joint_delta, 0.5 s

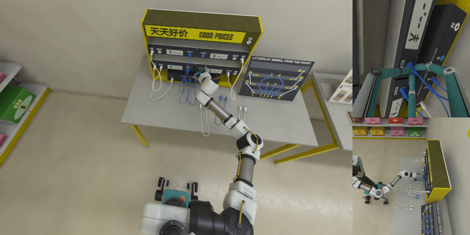R joints 81 24 -74 79 29 -53 -105, 937 -64 177, 85 16 -50, -53 26 -81, 10, tips 0 -4 198, 14 8 199, -11 8 199. Torso joints 257. Base. Camera 149 3 961, 45 7 -89, 14 -99 0

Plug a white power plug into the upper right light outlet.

R482597507732489374543533t500478501i511506500m487506500 B500500500
